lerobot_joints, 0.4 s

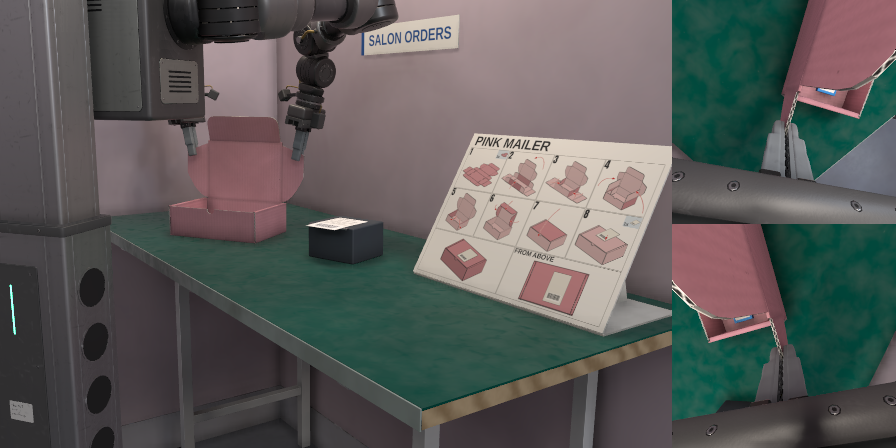R joints 99 26 -108 86 -65 16 -111, 578 -170 193, -3 22 -97, 99 -12 -6, 2. L joints 103 17 -120 80 -56 25 -113, 597 133 194, -5 -22 -97, -100 0 5, 2. Torso joints 755. Base. Camera -985 -820 338, 93 33 -18, 33 -94 0
{"right_j1.pos": 98.5, "right_j2.pos": 25.8, "right_j3.pos": -108.5, "right_j4.pos": 86.0, "right_j5.pos": -65.1, "right_j6.pos": 16.3, "right_j7.pos": -110.7, "right_grip.pos": 2, "left_j1.pos": 103.0, "left_j2.pos": 17.1, "left_j3.pos": -119.6, "left_j4.pos": 79.7, "left_j5.pos": -55.8, "left_j6.pos": 24.7, "left_j7.pos": -112.8, "left_grip.pos": 2, "t1.pos": 754.8, "forward.pos": 0.0, "left.pos": 0.0, "turn_left.pos": 0.0}

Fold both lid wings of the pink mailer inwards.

{"right_j1.pos": 97.1, "right_j2.pos": 27.0, "right_j3.pos": -103.9, "right_j4.pos": 99.4, "right_j5.pos": -68.0, "right_j6.pos": 1.4, "right_j7.pos": -61.4, "right_grip.pos": 0, "left_j1.pos": 101.3, "left_j2.pos": 20.4, "left_j3.pos": -111.9, "left_j4.pos": 93.6, "left_j5.pos": -60.6, "left_j6.pos": 7.1, "left_j7.pos": -65.9, "left_grip.pos": 0, "t1.pos": 754.7, "forward.pos": 0.0, "left.pos": 0.0, "turn_left.pos": 0.0}
